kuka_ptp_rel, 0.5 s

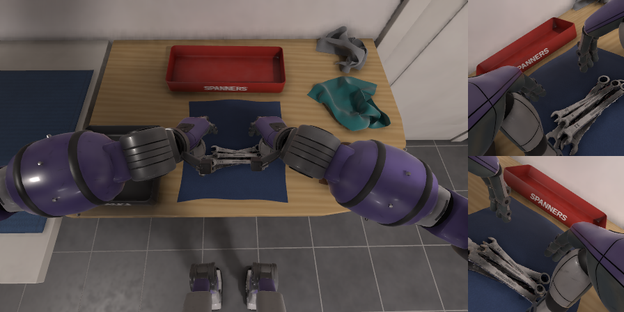R joints 42 40 -59 124 8 -69 62, 388 -60 43, -2 15 -99, 99 16 1, 82, tips 15 -2 124, 21 95 126, 4 95 125, -13 95 122. L joints 54 46 -72 128 10 -68 73, 378 65 56, -2 -16 -99, -98 17 0, 96, tips 15 11 123, 21 -104 125, 4 -105 125, -12 -104 121. Torso joints 448. Base. Head 0 66. Camera 139 0 559, 41 0 -91, 0 -100 0

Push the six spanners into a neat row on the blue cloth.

R: PTP_REL {A1 -1.54, A2 -0.60, A3 -0.46, A4 -3.39, A5 -1.92, A6 3.53, A7 0.10}
R: GRIP(81.7)
L: PTP_REL {A1 -2.58, A2 -2.60, A3 -1.09, A4 -4.96, A5 -3.97, A6 3.11, A7 0.59}
